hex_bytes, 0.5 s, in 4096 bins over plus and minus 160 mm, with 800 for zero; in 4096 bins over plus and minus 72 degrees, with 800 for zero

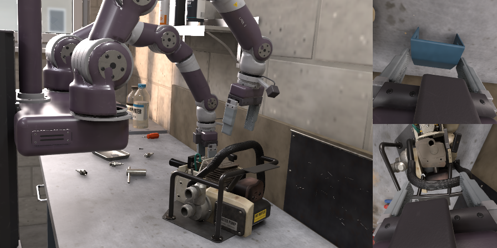R 157 232 1134, -13 99 11, 68 0 73, 94. L 95 433 1453, 6 100 2, -32 0 95, 94. Base. Camera 1394, 1 20 98, 100 -5 0

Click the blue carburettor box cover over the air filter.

8008008008008008000008097FC93A800800800000800800800
